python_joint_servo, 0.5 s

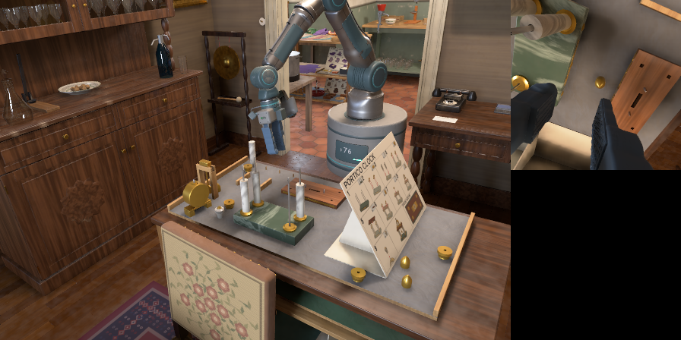R joints 17 31 102 18 50 -124, 563 -103 240, 3 24 -97, -100 -7 -5, 39. Torso joints 299. Base. Camera 1615 580 796, -71 -54 -45, -58 81 -6
arm.servo_j([0.299, 0.547, 1.777, 0.311, 0.878, -2.157])
arm.gripper.move(0.039)
torso.move(0.299)
base.move(0.000, 0.000, 0.000)

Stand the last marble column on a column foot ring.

arm.servo_j([0.507, 0.530, 1.894, 0.176, 0.809, -2.340])
